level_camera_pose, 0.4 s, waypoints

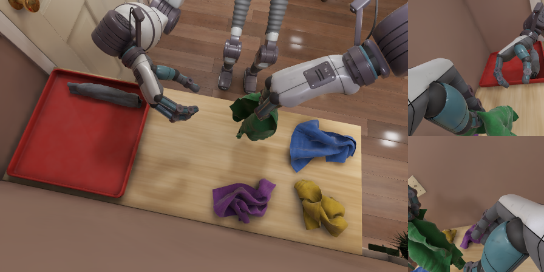R -15 553 274, 89 45 -9, -9 -2 -100, 44, tips 22 26 153, 30 90 154, 6 90 154. L 151 449 207, -19 98 2, 92 17 35, 0, tips 18 -49 153, 30 -59 154, 5 -61 155. Base. Camera 765, 3 96 29, 100 -3 0
R496638318589545491491498400044t500500500i500500500m500500500 L538612302481598502592517535000t500500500i500500500m500500500 B500500500

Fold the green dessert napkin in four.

R501637320595530489489499401044 L538609302482598505596517521000t508464484i498521489m502512494
